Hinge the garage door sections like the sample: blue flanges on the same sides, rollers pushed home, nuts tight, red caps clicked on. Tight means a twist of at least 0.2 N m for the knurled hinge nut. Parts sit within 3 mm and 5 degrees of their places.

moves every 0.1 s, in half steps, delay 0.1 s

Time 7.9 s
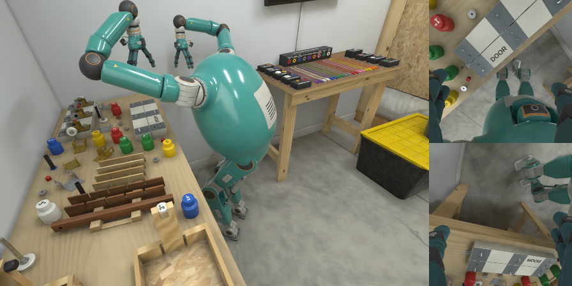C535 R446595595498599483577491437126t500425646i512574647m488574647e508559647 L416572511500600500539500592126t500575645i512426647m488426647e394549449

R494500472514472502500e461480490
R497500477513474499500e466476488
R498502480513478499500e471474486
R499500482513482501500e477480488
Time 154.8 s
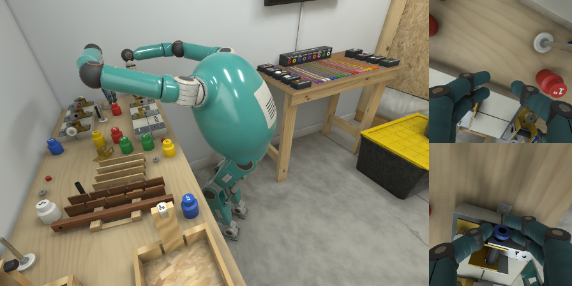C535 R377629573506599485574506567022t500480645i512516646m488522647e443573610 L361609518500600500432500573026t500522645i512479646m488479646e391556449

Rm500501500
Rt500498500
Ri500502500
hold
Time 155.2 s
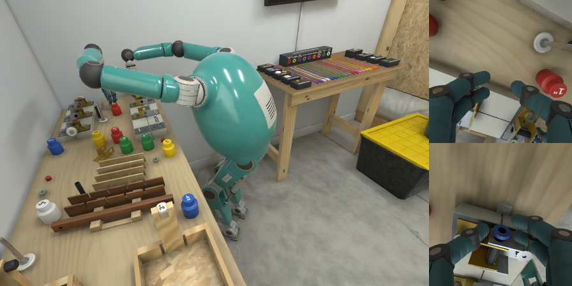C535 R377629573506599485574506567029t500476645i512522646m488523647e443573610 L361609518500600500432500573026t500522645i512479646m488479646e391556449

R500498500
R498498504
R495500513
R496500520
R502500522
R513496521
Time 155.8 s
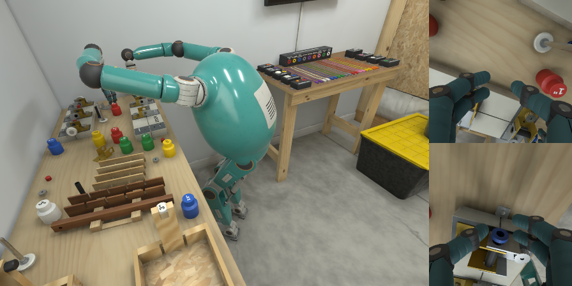C535 R377629576506599485574506567030t500476645i512523646m488523647e443573611 L361609518500600500432500573026t500522645i512479646m488479646e391556449

R529492518
R532492511
R519496501
R506500492
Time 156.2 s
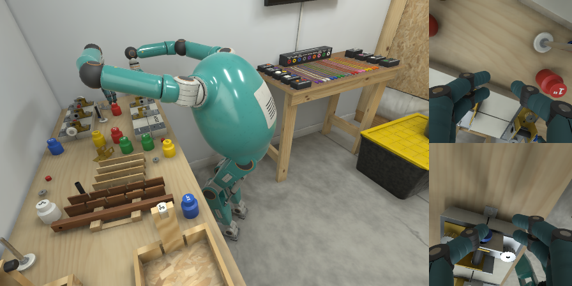C535 R382628578506599485574506567030t500476645i512523646m488523647e447572617 L361609518500600500432500573026t500522645i512479646m488479646e391556449

R503500488
R505500489
hold
hold
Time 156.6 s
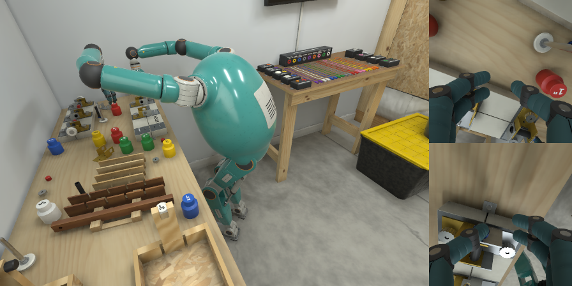C535 R383628577506599485574506567030t500476645i512523646m488523647e447572617 L361609518500600500432500573026t500522645i512479646m488479646e391556449

R498500506
R497500507
hold
hold
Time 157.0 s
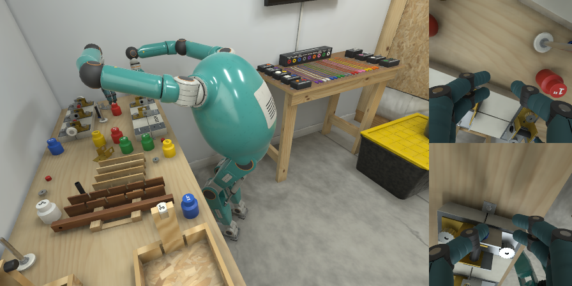C535 R383628577506599484574506567030t500476645i512523646m488523647e447572617 L361609518500600500432500573026t500522645i512479646m488479646e391556449

hold
R508474497497510501500t500501500m500498499 L465494512500480500500i500501500m500501500
R518450492492520503500t500504499i500498500m500496499 L430490523500460500500t500496499i500503499m500503499
R528450490486530503500t500503500m500496500 L415488528500454500500t500499500i500501500m500501500
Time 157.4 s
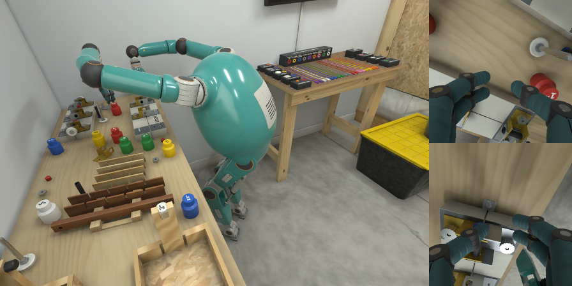C535 R385621576503598480580509559026t500478645i512522646m488521646e449570619 L351608521500600500419500559023t500520645i512481646m488480646e390557455

R535466488480540502500t500501500i500499500m500499500 L415488528500452500500t500496499i500503499m500504499
R541468484474548500500t500504499i500496499m500497499e555492555 L420494526500456500500t500500501i500500501m500501501
R546468482470552499500t500501500i500499500m500499500e561490556 L433504522499462502500t500498500i500502500m500502500
R549468481468552498500t500503499i500498499m500497499 L455508514499474502500t500502501i500499501m500499501
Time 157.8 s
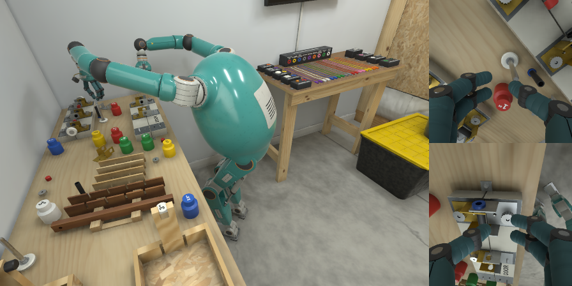C535 R394614572492592463596518524021t500481645i512520646m488519646e461567630 L336607527501600500405501532020t500519645i512482646m488482646e390560475

R550468479466554494500t500499501i500499501m500500501 L478506506499488502500
R550468479463552491500t500501500i500499500m500499500 Li500499500
R550470479461550488500t500504499i500497499m500497499
R551470480460548486500t500499500i500500501m500501500
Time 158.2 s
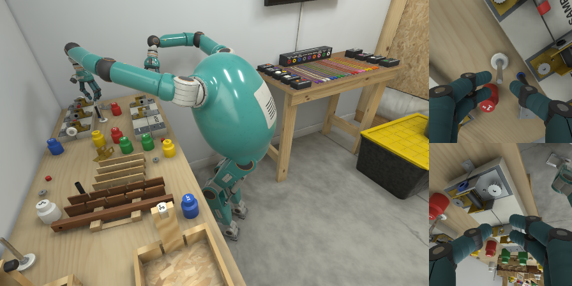C535 R403608568481582446598514486020t500482645i512518646m488518646e476567640 L334608527500600500404500530022t500520645i512481647m488481647e391561479

R550470479459546483500t500498501
R539478484467534486500i500501501m500502501
R518488492483516493500
hold
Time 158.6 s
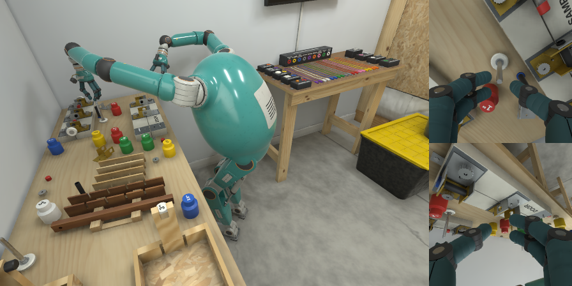C535 R411603564472571435592499460022t500480646i512519647m488519647e488567645 L334608527500600500405500530023t500521645i512481646m488481647e391561479

R498500499
hold
L502506501
L502522501
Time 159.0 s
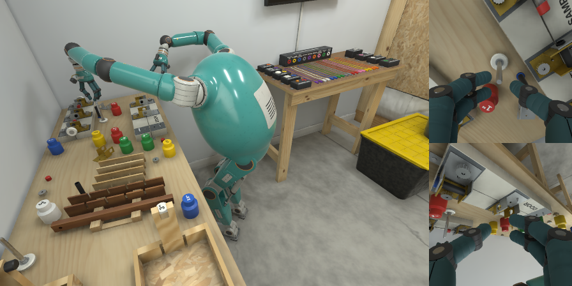C535 R411603564473571435592499461022t500480646i512519647m488519647e487567645 L334608527500600500405500530023t500521645i512481646m488481647e391561479

L500532500500498500500
L498532499
L500530500
L500528500
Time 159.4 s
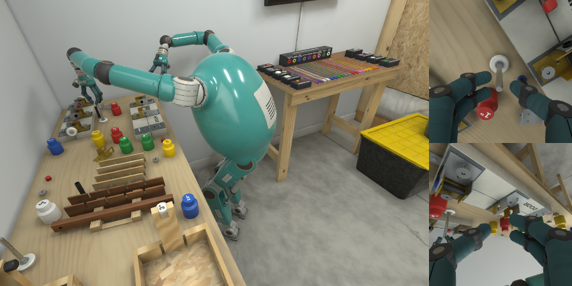C535 R411603564473571435592499461022t500480646i512519647m488519647e487567645 L334615527500600500404500529023t500521645i512481646m488481647e389564477

L500520500
hold
hold
L500500500
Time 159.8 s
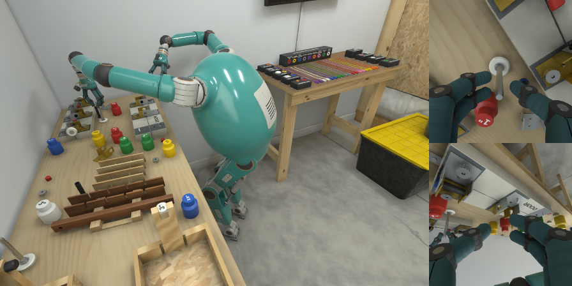C535 R411603564473571435592499461022t500480646i512519647m488519647e487567645 L334617527500600500404500529022t500520645i512481646m488482647e389565476

hold
Lt500495500i500504500m500505500
hold
Lt500495500i500504500m500506500
Lt500495500i500505500m500506500
Lt500495500i500505500m500506500
Lt500495500m500506500
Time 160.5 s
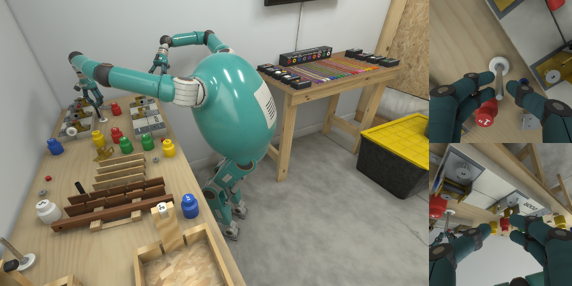C535 R411603564473571435592499461022t500480646i512519647m488519647e487567645 L334617527500600500404500529009t500513645i512487646m488488647e389565476

Lt500495500i500505500m500506499
Lt500501500i500505500m500501499
Lt500501500i500505500
Li500505500
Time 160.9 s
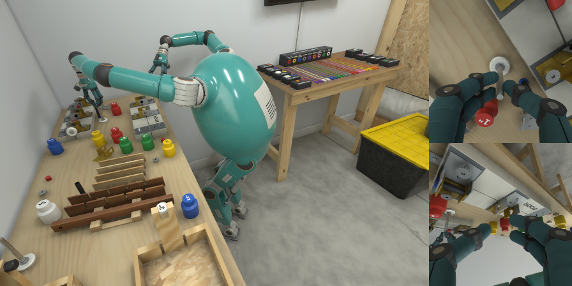C535 R411603564473571435592499461022t500480646i512519647m488519647e487567645 L334617527500600500404500529005t500513646i512492647m488489647e389565476

Lt500494498i500502499m500505498
Lt500489495i500504497m500509497
Lt500490496m500508497
Lm500508497
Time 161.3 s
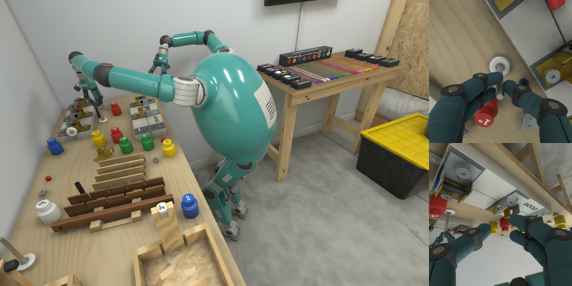C535 R411603564473571435592499461022t500480646i512519647m488519647e487567645 L334617527500600500404500529000t500510645i512496644m488489647e389565476

R487494505497500503500 L500482500500498500500i500501500m500509497
R463480515489500506500 L500450500503494499500
R441470521484500508500 L506418502510484496500m500510496
R429466525481500509500 L514398503519470491500m500511496
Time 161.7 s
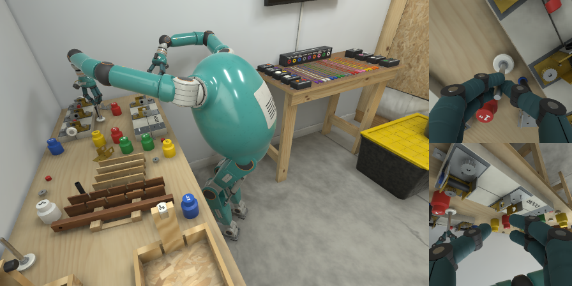C535 R403599567470565430592500461022t500480646i512519647m488519647e485570645 L335608527501600503403500523000t500509645i512497644m488489647e390561477

R433478509484500508500e462514487 L532402511523460486500t500492496i500502499m500512495
R450502484489500506500 L560418522525456482500t500490495i500503498m500514494
R474514474 L582448532524458479500t500488495i500505498m500515494
R491516485 L596480535523458477500t500487494i500505498m500516493
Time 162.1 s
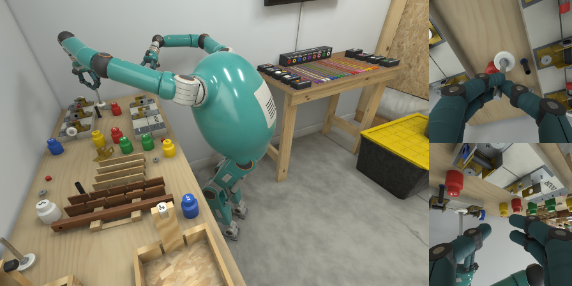C535 R393598565468558425592500461022t500480646i512519647m488519647e478573642 L346591532509597522401511493000t500508644i512499643m488489647e391553467

L604494541521458476500t500487494i500505498m500517492
L608500542520458473500t500487494m500518492
R500498500498500499500 L604500541520460472500e507498442
L599500538520464472500
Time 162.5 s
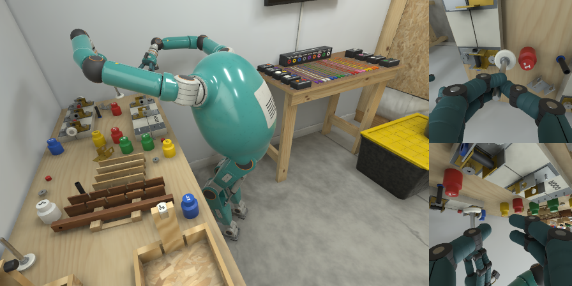C535 R392598565468558425592501461022t500480646i512519647m488519647e477574642 L366589540516591537409528469000t500508644i512499643m488489647e392553452

R500500500 L590502535518468473500
L574498530514474476500
L552502521509482482500
Lm500519491
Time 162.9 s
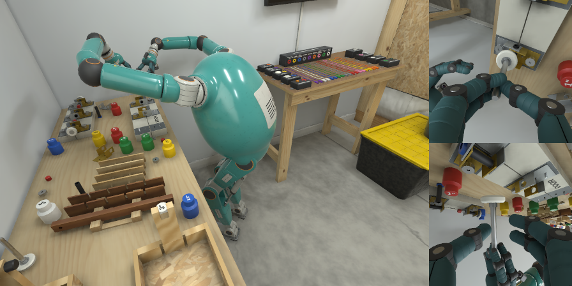C535 R392598565468557425592500461022t500480646i512519647m488519647e477574642 L385589547522583552426548454000t500507644i512499643m488489648e393554446

L506500502
L500500500501500498500
hold
R500508496487500505500
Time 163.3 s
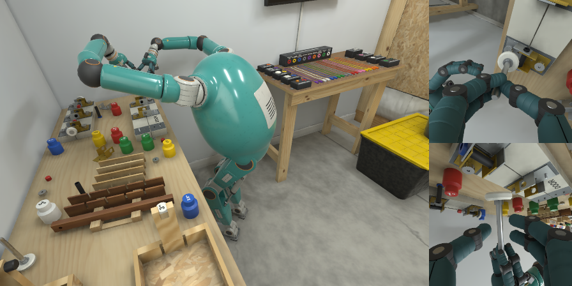C535 R392598565468557425592500461022t500480646i512519647m488519647e477574642 L386590547523582553427550454000t500507644i512499643m488489648e393554445

R496524490462502514500
R490532483459502516500
R485526474477502510500
R486514466
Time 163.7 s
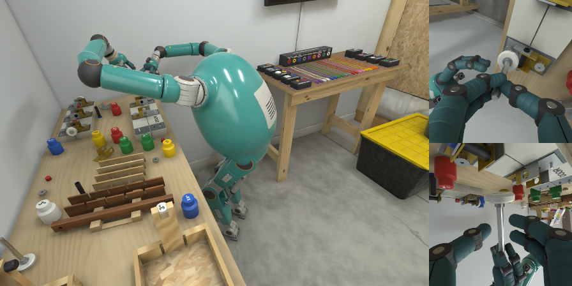C535 R391602562463537415592499460022t500480646i512519647m488519647e479587644 L386590548523582553427550454000t500507644i512499643m488489648e393554445

R488514467
R490510477
Lt500488495i500505498m500520491
hold
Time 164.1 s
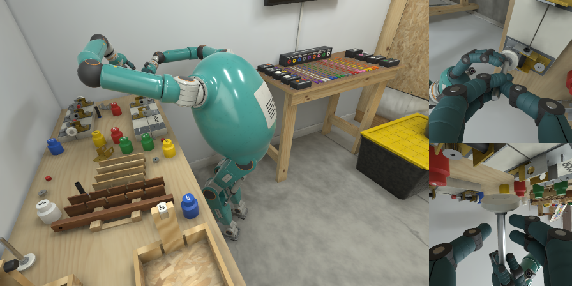C535 R388605556463536414592499460022t500480646i512519647m488519647e475588642 L386590547523582553427550454000t500507644i512499643m488489648e393554445

hold
hold
R500498500503500497500t500505500i500495500m500495500
R500498500506500496500
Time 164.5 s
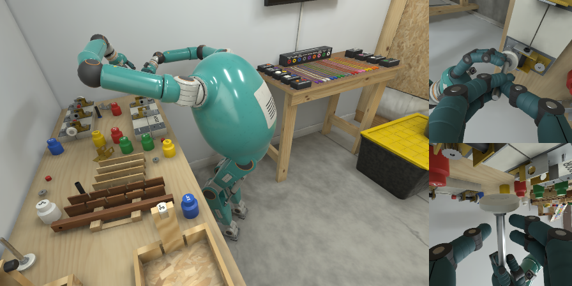C535 R388605556463536414592499460022t500480646i512519647m488519647e475587642 L386590547523582553427550454000t500508645i512500643m488489648e393554445

R500498500505500498500t500505500i500495500m500495500
Rt500505500i500495500m500495500
Rt500505500i500495500m500495500
Rt500505500i500495500m500495500
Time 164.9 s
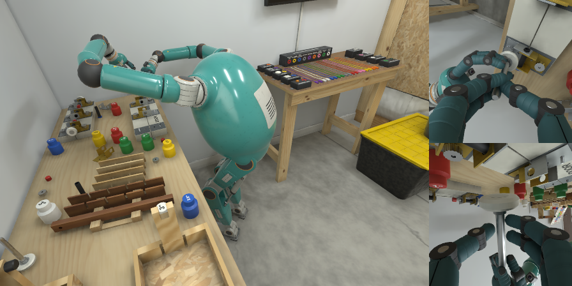C535 R388604556463539416592499460009t500486646i512512647m488513647e475586642 L386590547523582553427550454000t500508645i512500643m488489648e393554445

Rt500500499i500499500m500497500
Rt500507497i500495498m500495498
Rt500513493i500490495m500491495
Rt500519491i500487494m500487494 Lt500488495m500520490
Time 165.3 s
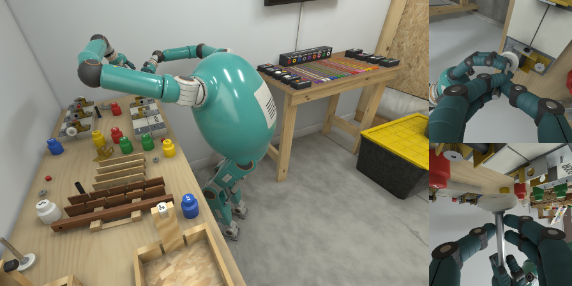C535 R388604556463539416592499460007t500487645i512511647m488511647e475586642 L386590547523582553427550454000t500508645i512500643m488489648e393554445

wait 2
Rt500516493 Lt500494498i500502499m500511496
Lt500500499i500501500m500501500
Lt500501500i500498500m500499500
Lt500503500i500497500m500497500
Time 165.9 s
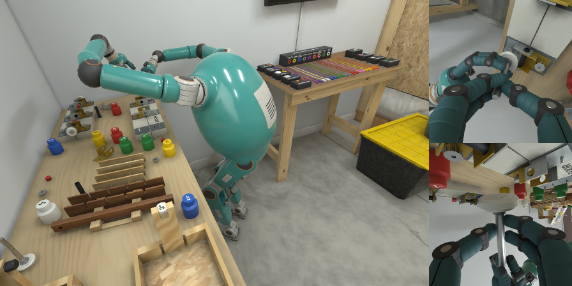C535 R388604556463539416592499460005t500488645i512511646m488511646e475586642 L386589547523582553427550454000t500509645i512500644m488488648e393554445

Lt500503500i500496500m500497499
Lt500508500i500489501m500493499
Lt500516500i500480502m500487498
Lt500513500i500481502m500489499
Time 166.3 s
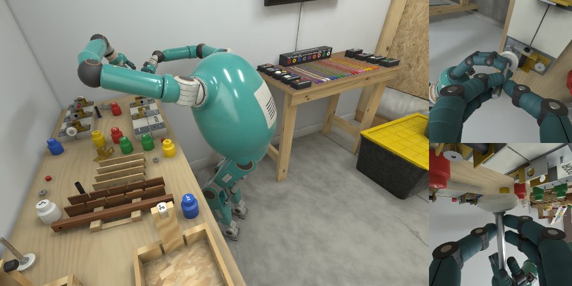C535 R388604556463539416592499460005t500488645i512511646m488511646e475586642 L386589547523582553427550454014t500517645i512490645m488482647e393554445

Lt500509500i500486502m500493499
Li500493501m500498500
hold
Li500498500
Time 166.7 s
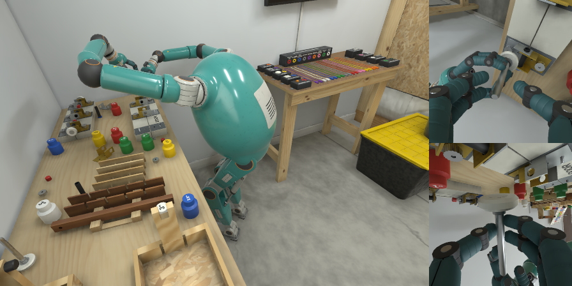C535 R388604556463539416592499460005t500488645i512511646m488511646e475586642 L386589547523582553427550454034t500526645i512476646m488475647e393554445

hold
R500498500
L499494497
L498486495
L496476490
L495466487
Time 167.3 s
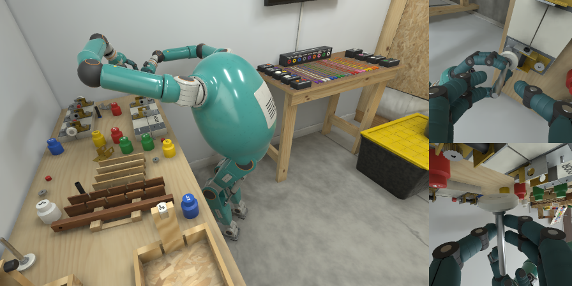C535 R388604556463539416592499460005t500488645i512511646m488511646e475586642 L385587546523582553427550454034t500526645i512475646m488475647e393553445

R493504512514494502500 L489462474
R481514535541488506500 L483462456496498500500
R472520553558482507500 L475480434492494499500
R467524560565476505500 L469510412486490498500
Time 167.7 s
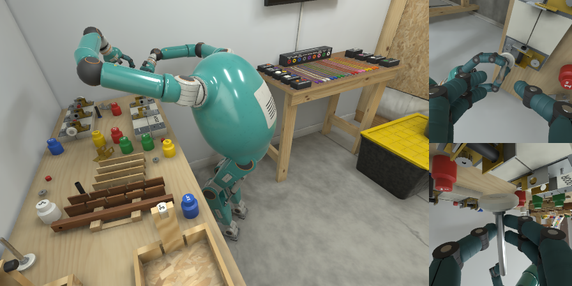C535 R385607563468558425594511469005t500488645i512511646m488511646e470579639 L382580537521583551428549451034t500526645i512475646m488475647e395551440

R467526558564472502500e451450461 L466534398482486497500
R467526560564470502500e444448451 L464540392481486499500
R467526558563468500500e442462446 L465540395483486499500
R466526557561466495500e440470436 L466540398483486499500
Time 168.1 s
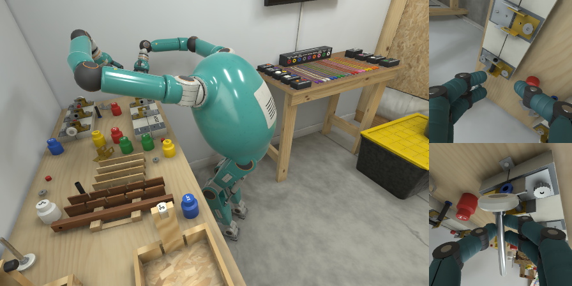C535 R379613575480584450598521495005t500488645i512511646m488511646e459570629 L375586517518588543433543440034t500526645i512475646m488475647e400553427

R466534555560464490500 L465542397481486499500
R467530554558462489500 L465536397482486501500
R475544544548466487500 L465542395482484501500
R482554527535476488500 L466540398482484501500e527504461
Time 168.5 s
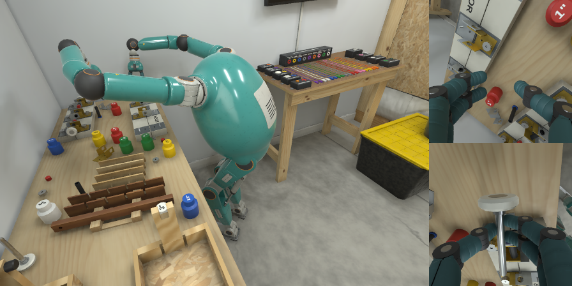C535 R372622589497599489595506531005t500488645i512511646m488511646e446567614 L366596491513594532441533426034t500526645i512475646m488475647e405556416

R490550513521486491500 L466540398482484501500
R496526505510494497500 L465538397484486502500
L467540396484484502500
L465540395481484503500
